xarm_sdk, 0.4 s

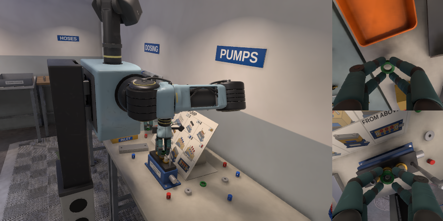R 271 -4 927, 0 0 -100, -34 -94 0, 17, tips 19 -17 131, 19 17 131, -19 16 131, -19 -16 131. L 394 428 844, -1 0 -100, -34 -94 0, 6, tips 19 11 131, 19 -11 131, -19 -11 131, -19 11 130. Base. Camera -144 -723 1410, 48 82 -32, 87 -49 5
right.set_servo_cartesian([271.5, -4.2, 927.0, 179.9, 0.0, -20.2])
right.set_gripper_position(131)
right.move_thumb(18.8, -16.9, 131.3)
right.move_index(18.6, 16.6, 131.5)
right.move_middle(-18.6, 16.5, 131.5)
right.move_ring(-18.6, -16.4, 131.2)
left.set_servo_cartesian([394.0, 428.3, 843.5, 179.8, 0.3, -20.1])
left.set_gripper_position(47)
left.move_thumb(18.7, 11.1, 130.7)
left.move_index(18.6, -11.2, 130.7)
left.move_middle(-18.6, -10.6, 130.5)
left.move_ring(-18.6, 10.7, 130.5)
base.move(0.0, 0.0, 0.0)

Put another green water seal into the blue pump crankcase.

right.set_servo_cartesian([261.6, -0.2, 937.5, 179.9, 0.0, -20.2])
right.set_gripper_position(19)
right.move_thumb(18.8, -12.4, 130.2)
right.move_index(18.6, 10.0, 129.4)
right.move_middle(-18.6, 9.9, 129.4)
right.move_ring(-18.6, -11.1, 129.2)
left.set_gripper_position(34)
left.move_thumb(18.7, 11.2, 130.2)
left.move_index(18.6, -9.9, 130.3)
left.move_middle(-18.6, -9.7, 130.0)
left.move_ring(-18.6, 10.0, 130.2)
base.move(-0.2, -0.2, 0.0)
